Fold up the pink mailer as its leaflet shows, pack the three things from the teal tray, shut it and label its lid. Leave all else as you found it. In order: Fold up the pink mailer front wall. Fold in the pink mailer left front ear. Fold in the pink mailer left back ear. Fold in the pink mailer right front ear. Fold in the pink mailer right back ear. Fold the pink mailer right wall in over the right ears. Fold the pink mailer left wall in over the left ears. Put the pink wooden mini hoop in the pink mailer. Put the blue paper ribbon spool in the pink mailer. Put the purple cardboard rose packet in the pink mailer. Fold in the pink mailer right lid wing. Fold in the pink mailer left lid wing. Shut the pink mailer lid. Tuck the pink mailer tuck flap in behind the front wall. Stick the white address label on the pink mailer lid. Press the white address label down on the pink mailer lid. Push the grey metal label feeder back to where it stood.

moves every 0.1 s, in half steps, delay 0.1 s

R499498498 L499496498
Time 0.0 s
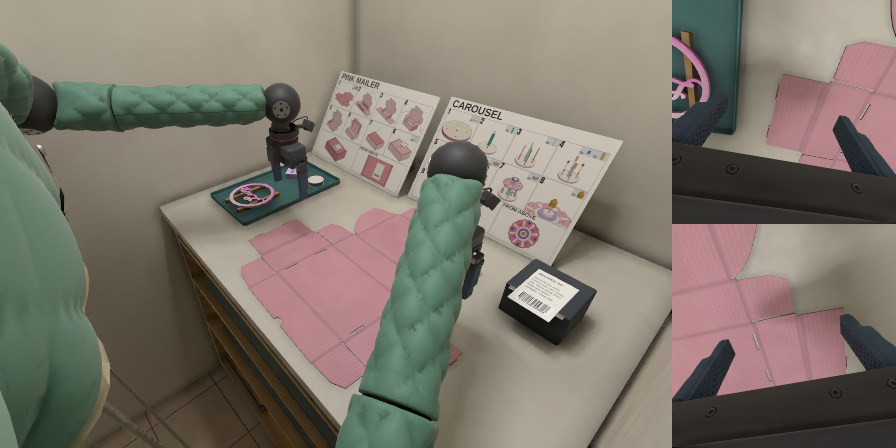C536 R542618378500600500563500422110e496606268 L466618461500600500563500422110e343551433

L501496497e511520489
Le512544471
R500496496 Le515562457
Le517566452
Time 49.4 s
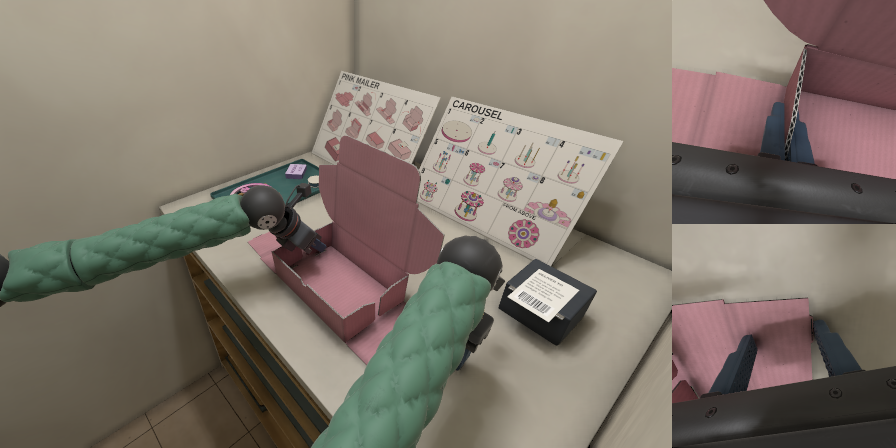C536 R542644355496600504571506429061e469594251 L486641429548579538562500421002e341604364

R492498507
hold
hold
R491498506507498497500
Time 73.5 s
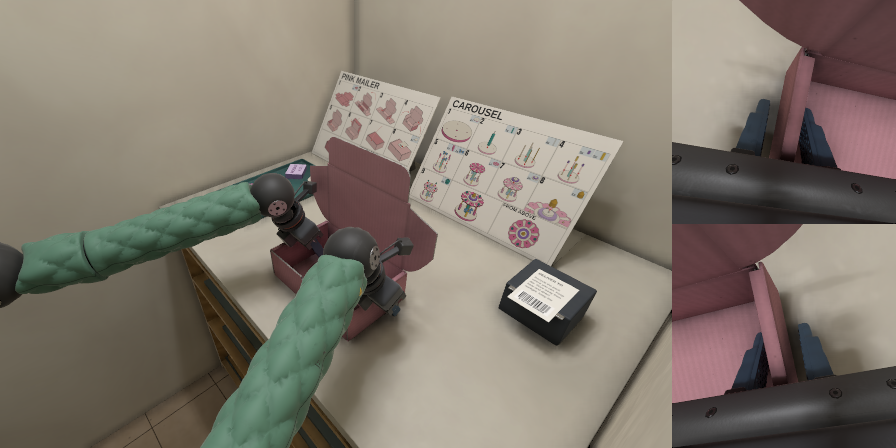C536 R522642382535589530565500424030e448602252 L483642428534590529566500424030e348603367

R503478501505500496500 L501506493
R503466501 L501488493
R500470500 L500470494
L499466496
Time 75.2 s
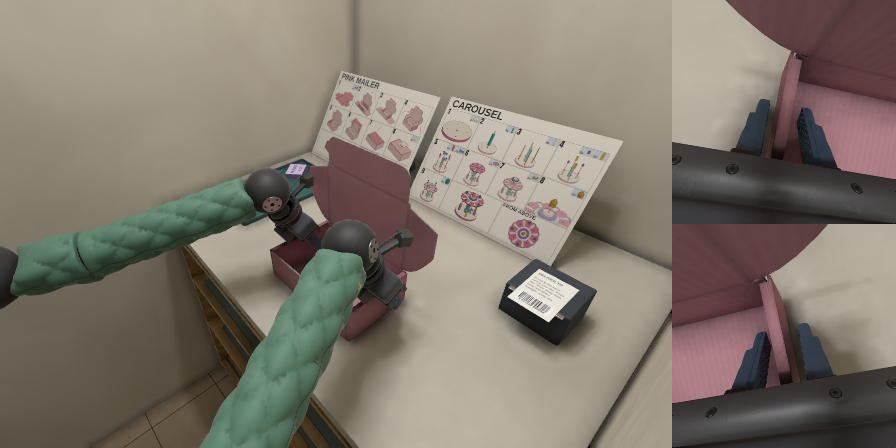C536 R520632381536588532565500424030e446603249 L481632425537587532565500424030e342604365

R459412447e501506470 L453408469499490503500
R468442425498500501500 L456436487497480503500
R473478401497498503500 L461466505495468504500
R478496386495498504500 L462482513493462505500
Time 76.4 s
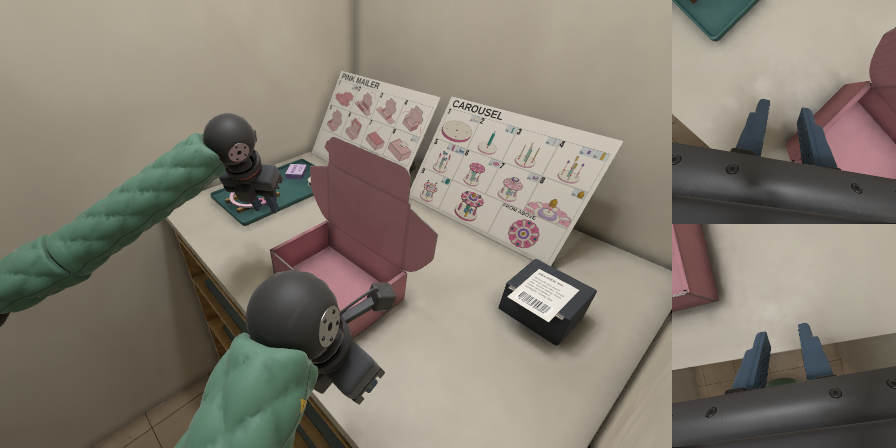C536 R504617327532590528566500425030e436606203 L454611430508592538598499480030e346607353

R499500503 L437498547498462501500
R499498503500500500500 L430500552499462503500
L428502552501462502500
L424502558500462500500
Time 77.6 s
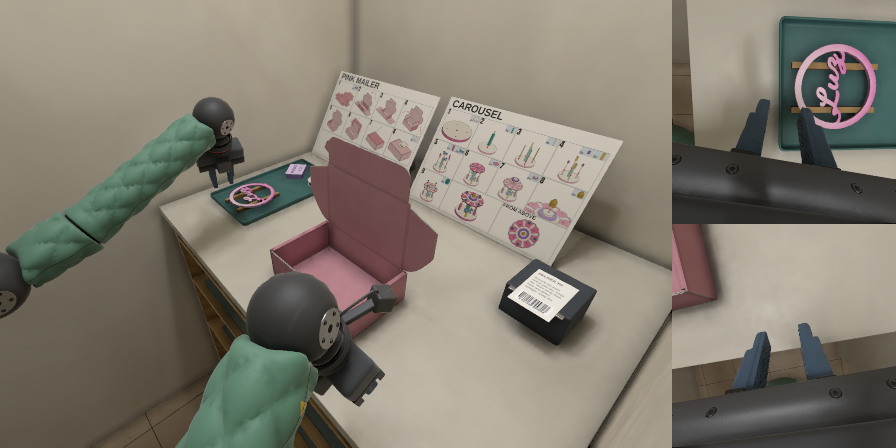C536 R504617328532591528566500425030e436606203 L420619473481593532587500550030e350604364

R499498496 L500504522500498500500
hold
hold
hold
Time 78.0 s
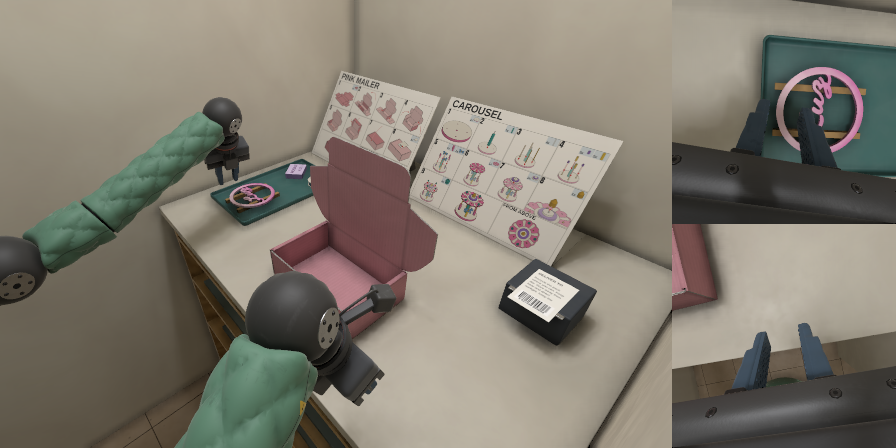C536 R504617327532591528566500425030e436606203 L420622481480593531585500553030e353602369

L501498497
L501516497502496499492
L501546497502488499500
L500562496500486500500
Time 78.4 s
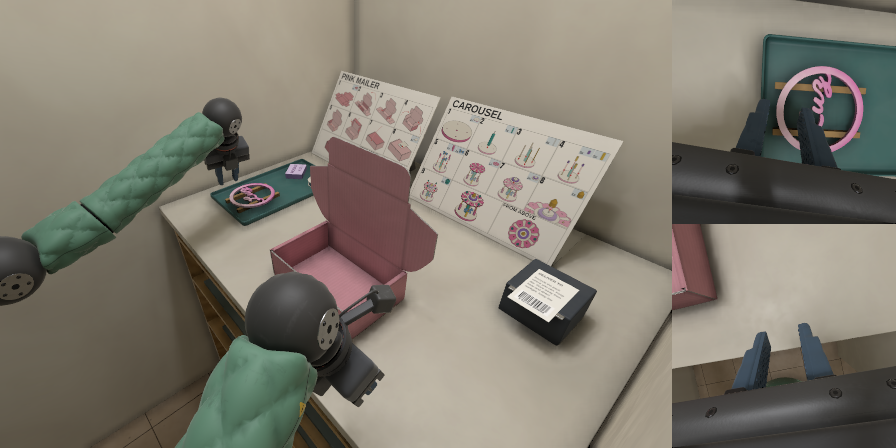C536 R504617327532591528566500425030e436606203 L420625481480593532584500555022e354602367

L500556496500490500500
L499544498
L499540498
L499528498
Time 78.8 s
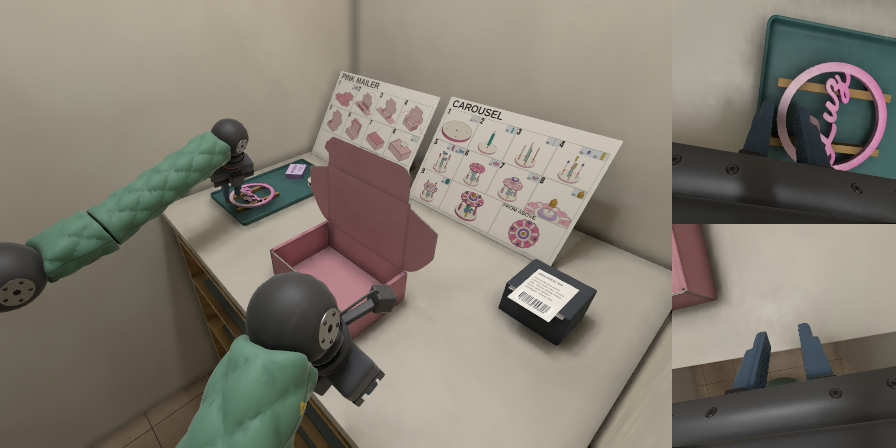C536 R504617327532591528566500425030e436606203 L420637481478593530580500560022e355603365

L499512496
hold
hold
hold
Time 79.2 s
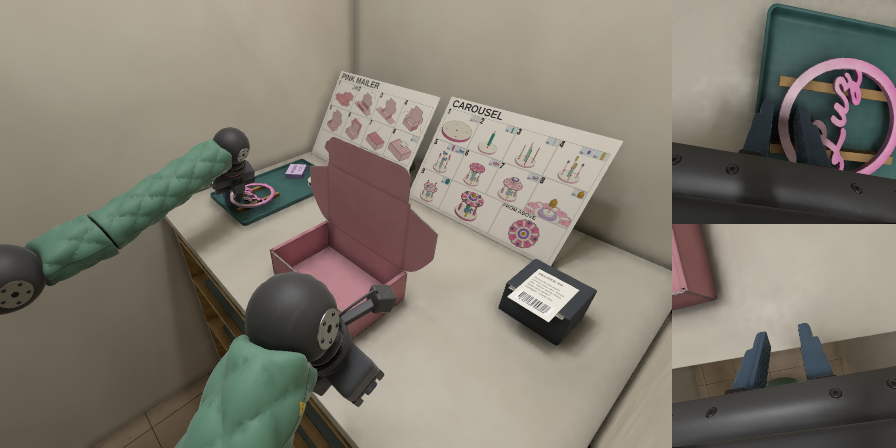C536 R504617327532591528566500425030e436606203 L420640480478593530580500560022e355603365

hold
hold
L498494501
hold
L497494499
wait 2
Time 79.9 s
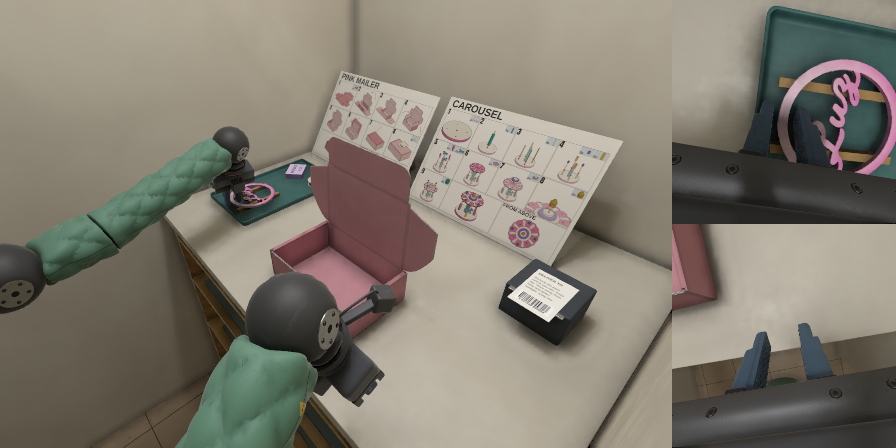C536 R504617327532591528566500425030e436606203 L420639481478593530580500560022e355603365

L499496498500500500497
hold
hold
L499496498500500500497
hold
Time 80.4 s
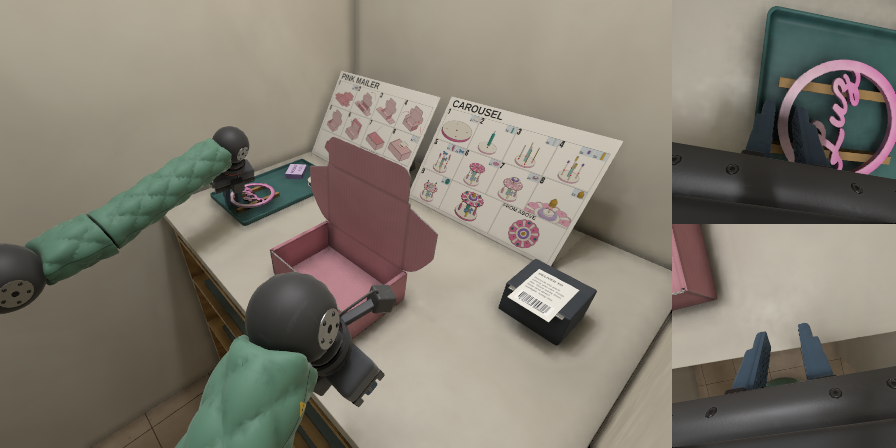C536 R504617327532591528566500425030e436606203 L420639481478593530580500560016e355603365

L499496498500500500497
hold
L499498498500500500497
hold
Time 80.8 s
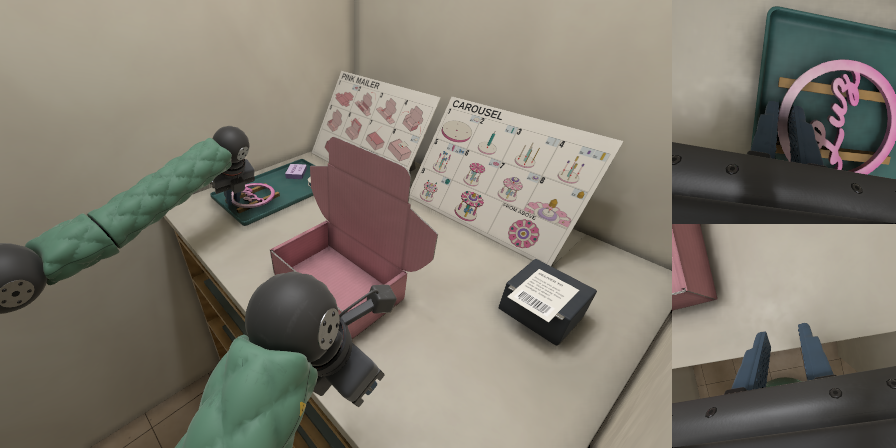C536 R504617327532591528566500425030e436606203 L420639481478593530580500560011e355603365

L499496496500500500497
hold
hold
hold
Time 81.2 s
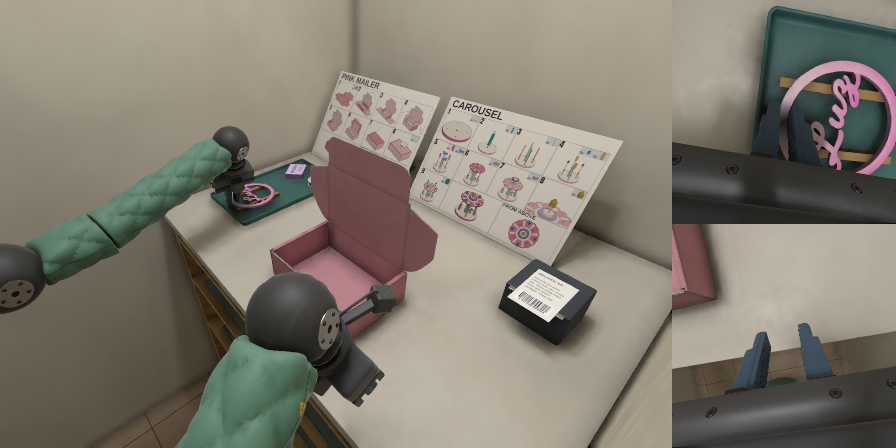C536 R504617327532591528566500425030e436606203 L420639481478593530580500560010e355603365

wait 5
L499492498
L501466497e503494514
L500438494
L498424473502502499500
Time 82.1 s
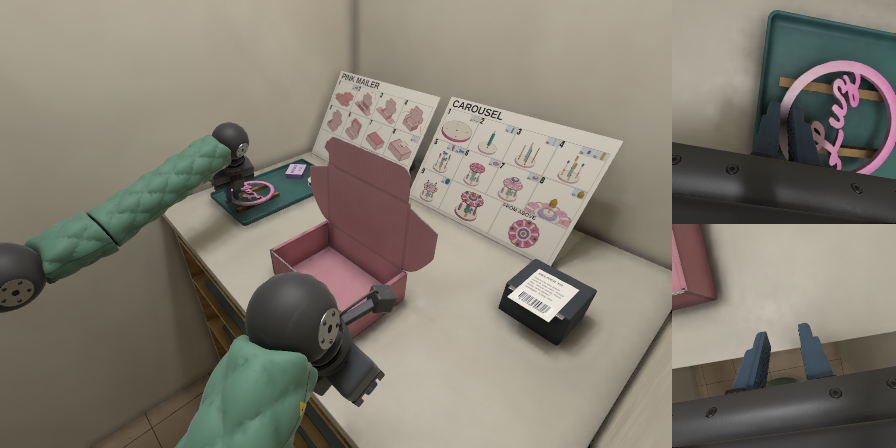C536 R504617327532591528566500425030e436606203 L420633480478593530580500560010e354602366

L498424447500506500500
L500432425500512500500
L506438412500516500500
L522450403501524502500e479514463
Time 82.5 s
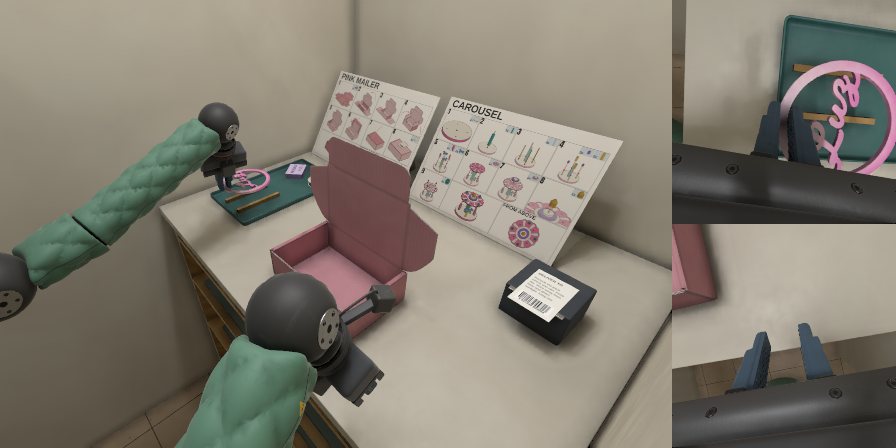C536 R504617327532591528566500425030e436606203 L420619467480593532585500553010e351605358

L538458407501530502500e483510473
L553470416500534500500e490506480
L561478422498538501500
L565484431498538501500
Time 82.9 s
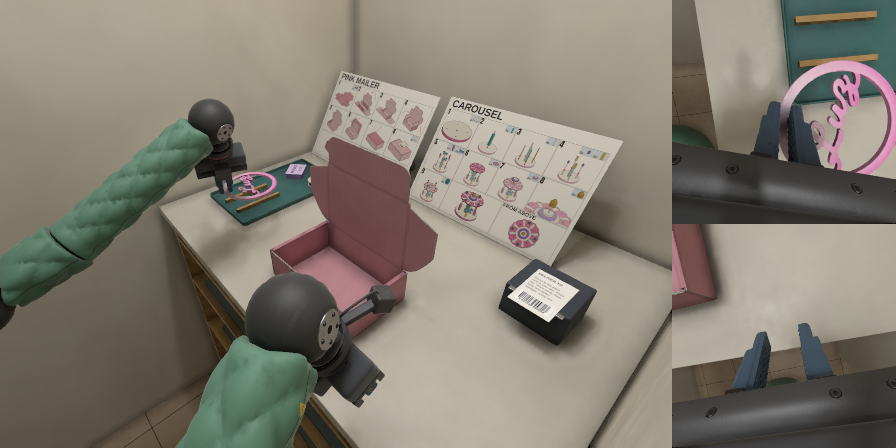C536 R504617327532591528566500425030e436606203 L430613449488592536595500531010e347607353

L565488437500538500500
L572492437499538498500
L573494434499536498500e513498501
L578498430500534500500
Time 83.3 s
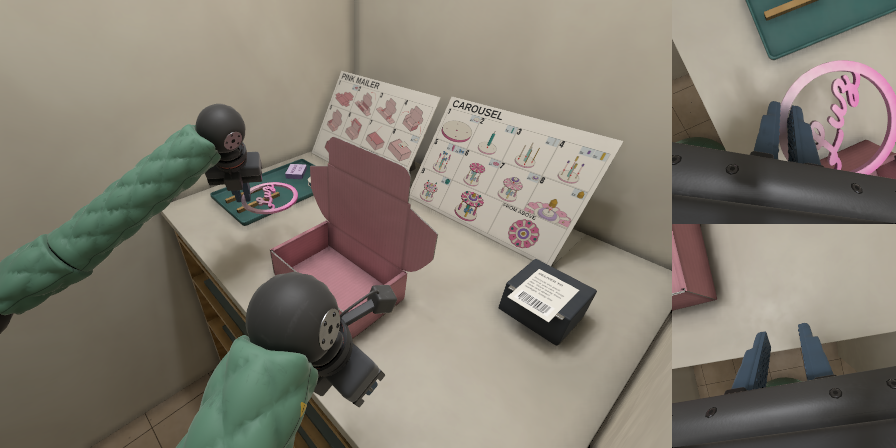C536 R504617327532591528566500425030e436606203 L445611436498593538600500505010e348607351

L582502424500534500500
L582506420500528500500
L579508419499524498500
L578512419499518498500e539498480
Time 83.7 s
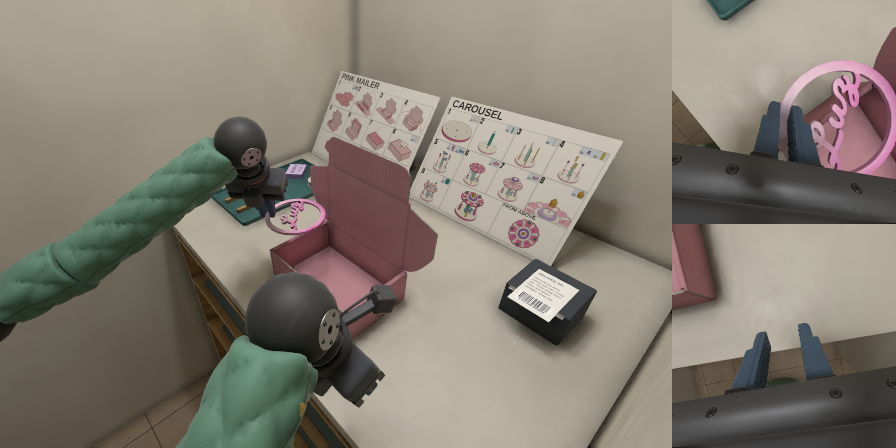C536 R504617327532591528566500425030e436606203 L463613420506592538599501484010e353607348

L577516418499514498500e543496478
L575520418498510501500e547496472
L572522422500508500500e550496469
L566532428499506498500e542496470
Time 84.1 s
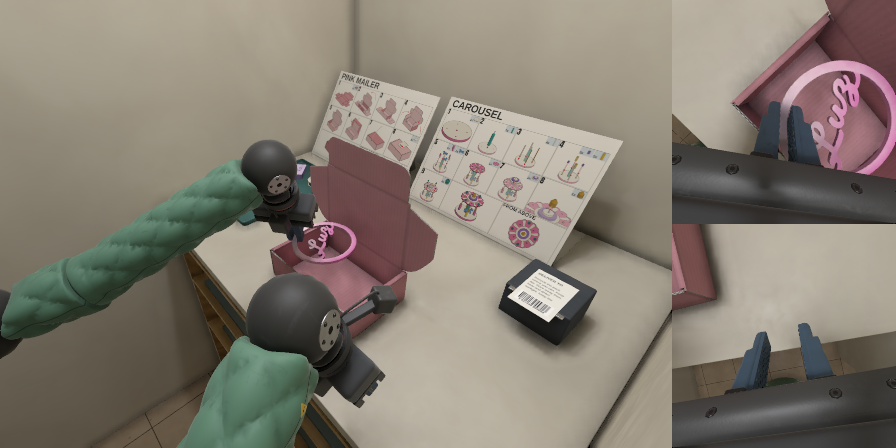C536 R505617327532591528566500425030e436606203 L479617403508593537597501476010e362607342

L555546439499506498500
L533566465
L513580490
L499576503
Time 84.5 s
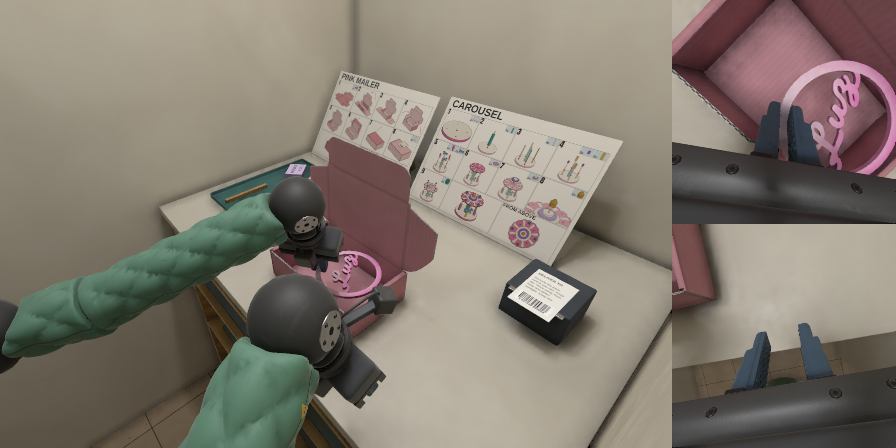C536 R505617327532591528566500425030e436606203 L487631394509593536596501473010e364607337

L497560503
L498544501
L498532501
L498516501
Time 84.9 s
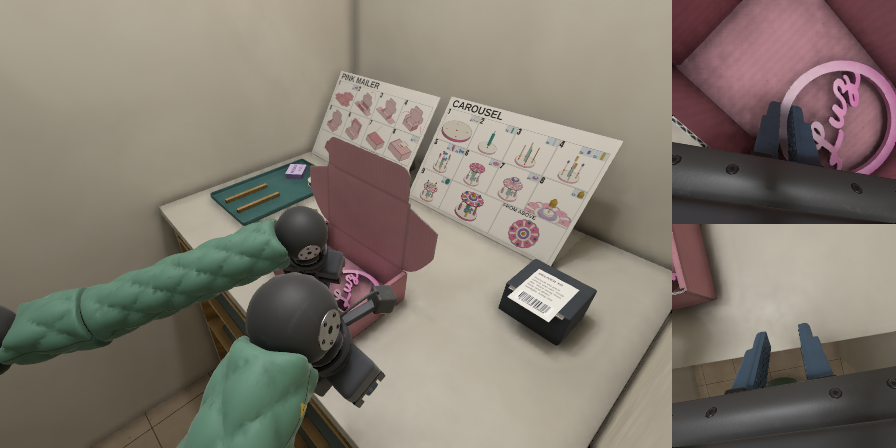C536 R505617327532591528566500425030e436606203 L488642395510593536596500473010e363607336

hold
hold
hold
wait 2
L496498501
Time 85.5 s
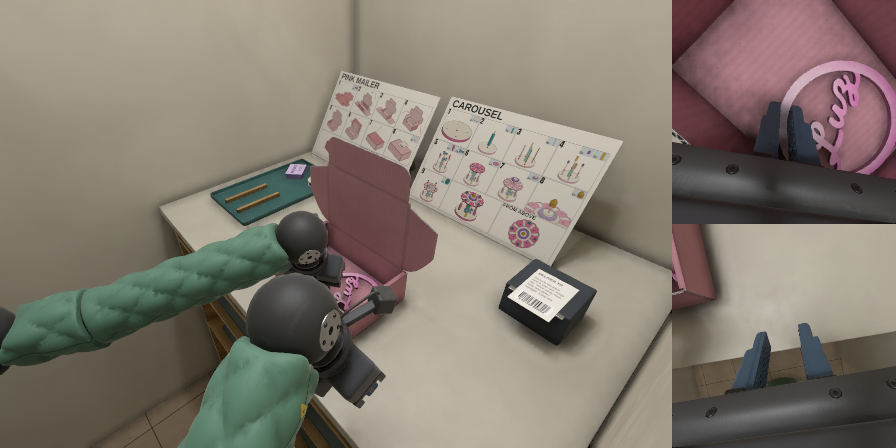C536 R505617327532591528566500425030e436606203 L488642395510593536596500473010e363607336

hold
L496498501
hold
hold
L496498500500500500509
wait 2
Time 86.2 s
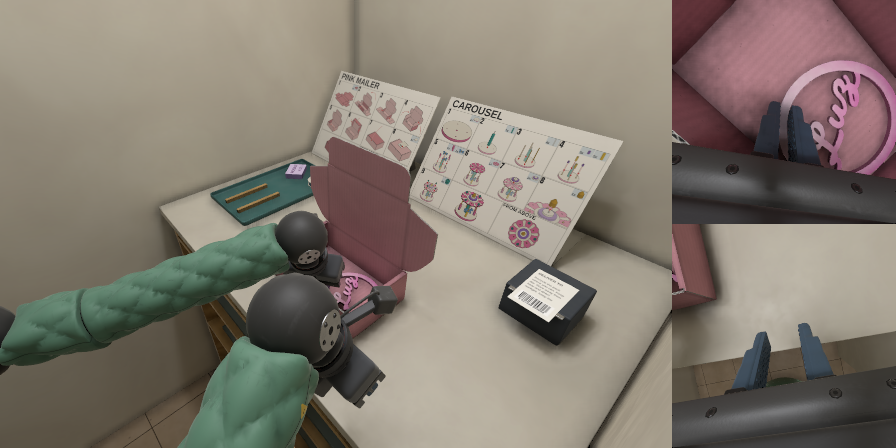C536 R505617327532591528566500425030e436606203 L487643395510593536596500473010e363607336

L498498501
L498480501
L498448501e512496514
L498416501
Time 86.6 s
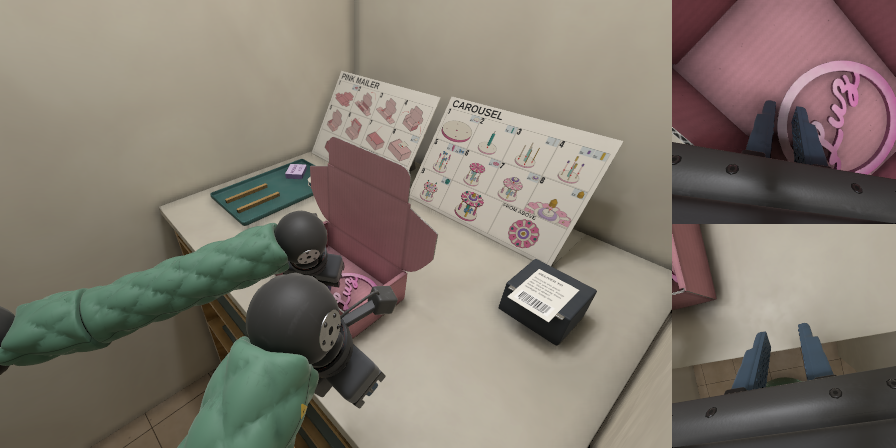C536 R505617327532591528566500425030e436606203 L487640395510593536596500473019e363607337

L495398504500502500500
L481404518498506501500
L458430540494514502500
L435452563493520505500
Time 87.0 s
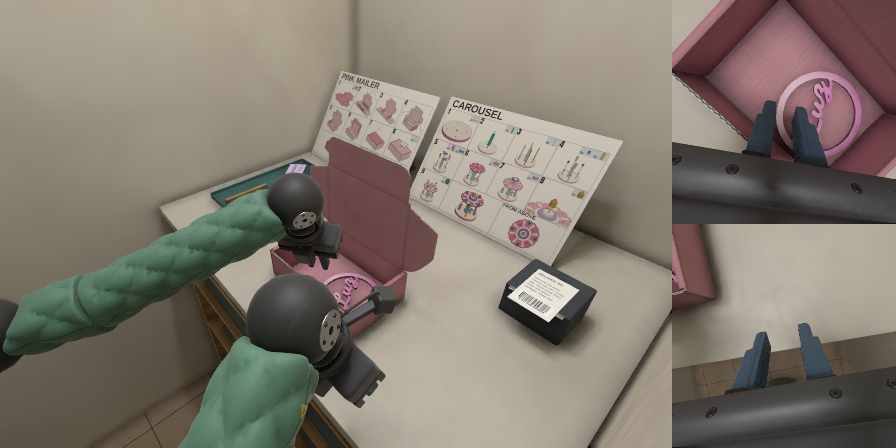C536 R505617327532591528566500425030e436606203 L485621398511593535595500470019e363607341

L426470573491522506500e454496568
L422476579491524506500
L423478576491526506500
L426478573491524506500
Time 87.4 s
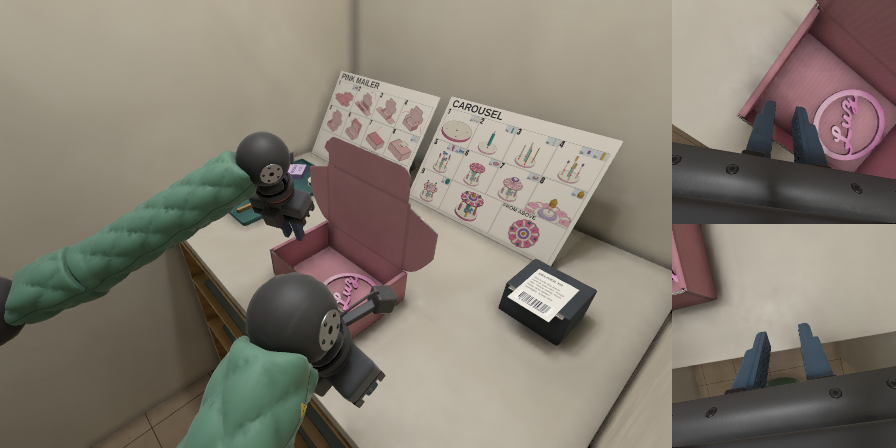C536 R504617327532591528566500425030e436606203 L472615411512595529590501457019e355606351

L425478577491524506500
L436480582491522504500
L446482591491522504500
L467488600493518505500
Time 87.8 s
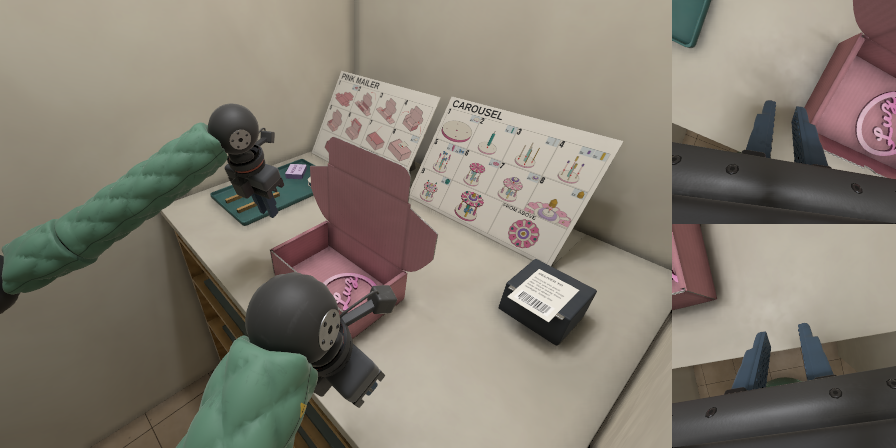C536 R504617327532591528566500425030e436606203 L456611429514597519580501440019e343603368

L491494601495512504500
L517498601496506501500
L535502598
L551504594
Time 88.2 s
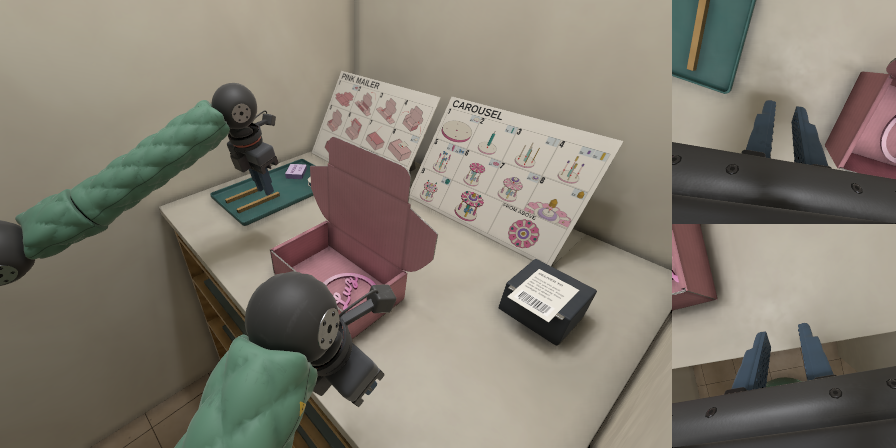C536 R504617328532591528566500425030e436606203 L455611451513598514575500433019e348596382

L555506588502498499500
L557506589502496499500
L555508588
L552508593502496499500
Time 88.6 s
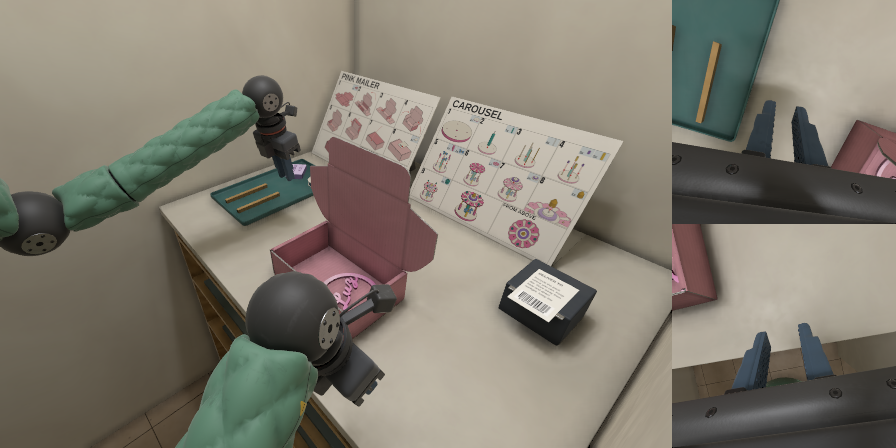C536 R504617327532591528566500425030e436606203 L467613471512598514575500434019e362588393

L547514595
L539518597502496499500
L529522598
L518526598
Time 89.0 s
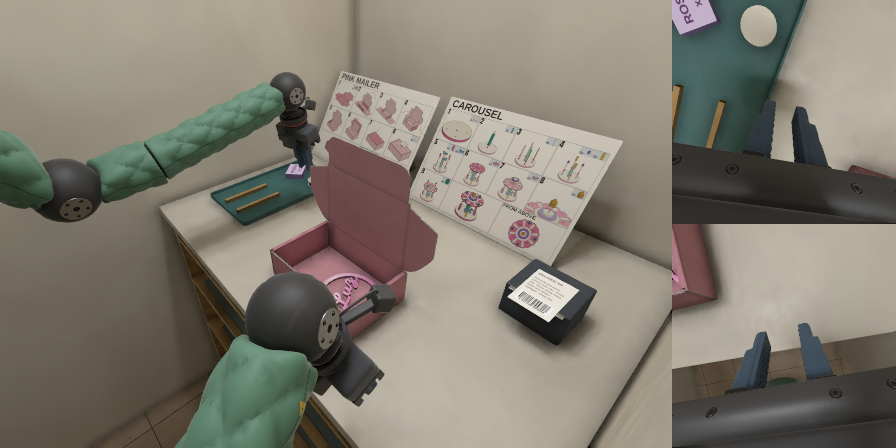C536 R504617328532591528566500425030e436606203 L476617492512598514577500436019e375576403

L510530601502498499500
L505524578
L501508536
hold
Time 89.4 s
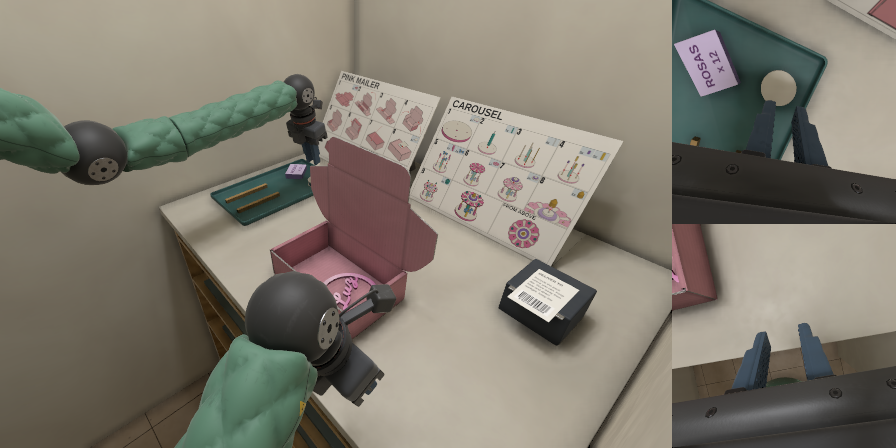C536 R504617328532591528566500425030e436606203 L478623509512598514577499437019e382566411

hold
hold
hold
hold
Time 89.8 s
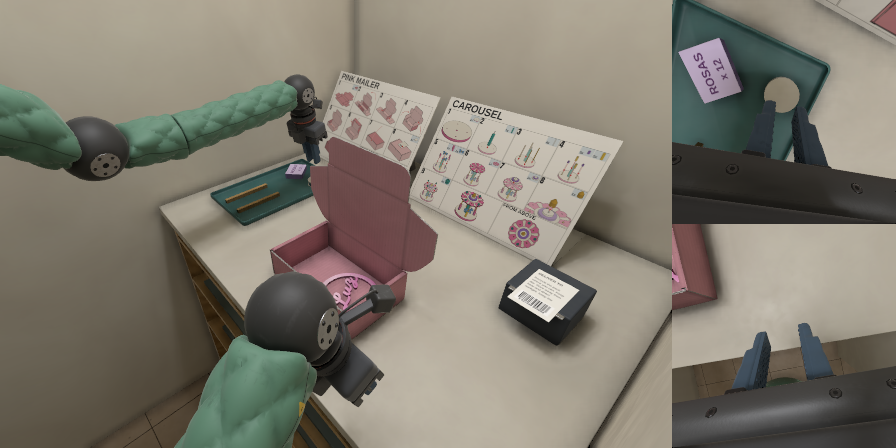C536 R504617327532591528566500425030e436606203 L478623510512598515578500437019e383566411

L502498495
hold
hold
hold
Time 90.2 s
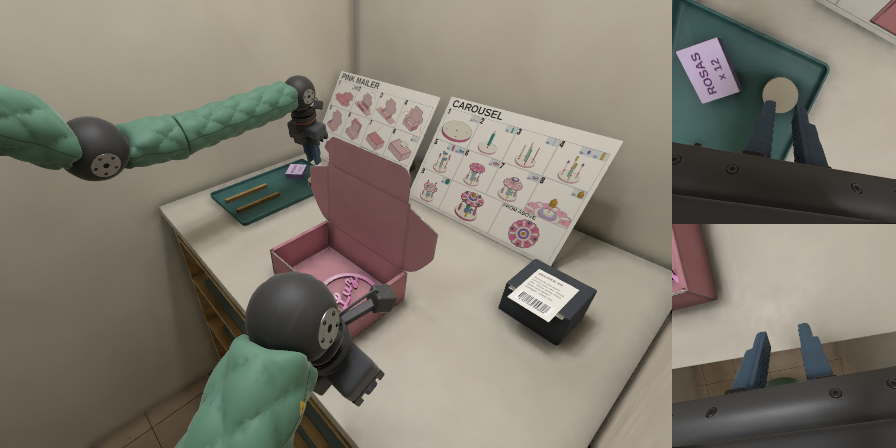C536 R504617328532591528566500425030e436606203 L479624510512598515578500437019e383566411

L499528498500500500540
L498558501500500500540
L497562499501500502540
L498546501503500501540
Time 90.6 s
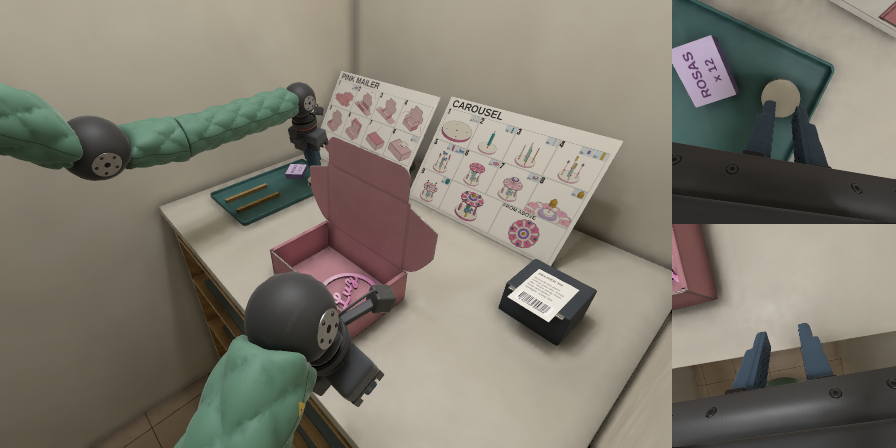C536 R504617327532591528566500425030e436606203 L479630510512598514577500437019e384565411

L499538498502500499523
L499532496
L499516496
L499502496
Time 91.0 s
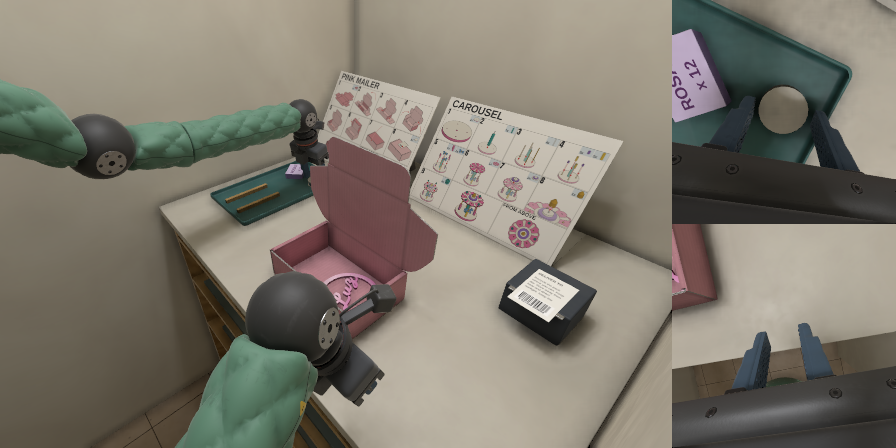C536 R504617328532591528566500425030e436606203 L478640511512598515577500437063e386564410

hold
hold
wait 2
L499496496500500500497
hold
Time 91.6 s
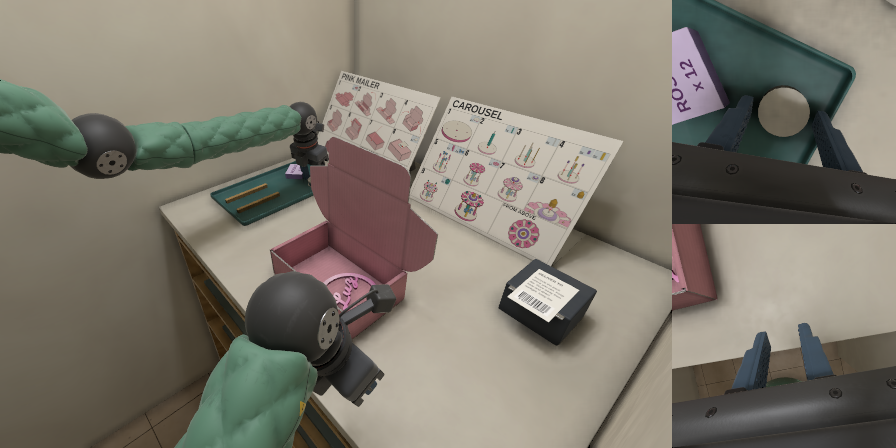C536 R504617327532591528566500425030e436606203 L478641511512598515577500437063e387564410

hold
L499494496500500500497
hold
L499494496500500500497
